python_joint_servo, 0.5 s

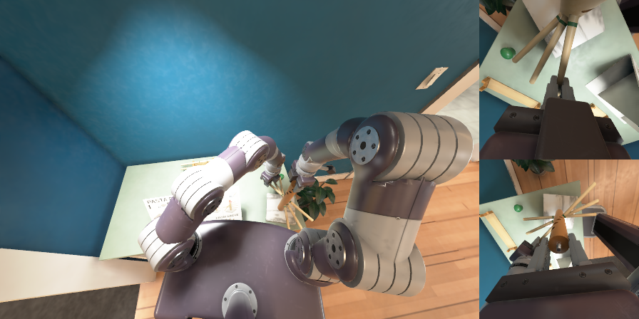R joints 3 -4 35 120 -1 29 -104, 323 -204 325, 1 -1 -100, -98 -20 0, 37. L joints -41 50 27 70 1 34 -92, 405 -116 165, -2 0 -100, -74 68 1, 11. Torso joints 808. Base. Camera 14 4 933, 57 4 -82, 8 -100 0
right.servo_j([0.047, -0.070, 0.604, 2.101, -0.015, 0.501, -1.808])
right.gripper.move(0.037)
left.servo_j([-0.718, 0.871, 0.470, 1.218, 0.019, 0.596, -1.612])
left.gripper.move(0.011)
torso.move(0.808)
base.move(0.000, 0.000, 0.000)

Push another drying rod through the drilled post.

right.servo_j([0.043, -0.075, 0.605, 2.107, -0.017, 0.496, -1.787])
right.gripper.move(0.027)
left.servo_j([-0.718, 0.879, 0.465, 1.206, 0.010, 0.598, -1.630])
left.gripper.move(0.000)
